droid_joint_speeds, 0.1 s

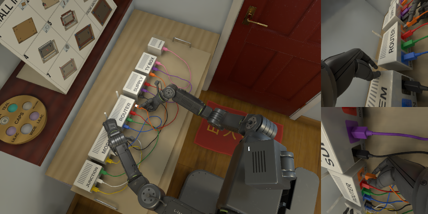R joints 24 18 2 70 56 -65 112, 629 -241 49, 65 76 -6, 5 -13 -99, 4, tips 15 27 104, 14 48 105, 5 38 53, -8 36 47, -18 35 43. L joints 71 2 -86 41 72 -24 -15, 709 -54 109, 37 -4 -93, -58 77 -26, 1, tips 13 -30 104, 13 -50 105, 5 -37 62, -8 -33 56, -18 -33 50. Torso joints 775. Base. Camera 318 285 1397, 14 -39 -91, -91 -40 3

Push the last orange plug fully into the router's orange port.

[0.03, -0.02, -0.02, -0.01, -0.09, 0.03, 0.10, 1.00, 0.000, 0.000, 0.000, 0.000, 0.000, 0.000, 0.000, 0.000, 0.000, 0.000, 0.000, 0.000, 0.000, 0.000, 0.000, 0.00, 0.00, 0.00, 0.00, 0.00, 0.00, 0.00, 0.73, 0.000, 0.000, 0.000, 0.000, 0.000, 0.000, 0.000, 0.000, 0.000, 0.000, 0.000, 0.000, 0.000, 0.000, 0.000, 0.000, 0.000, 0.000, 0.00]
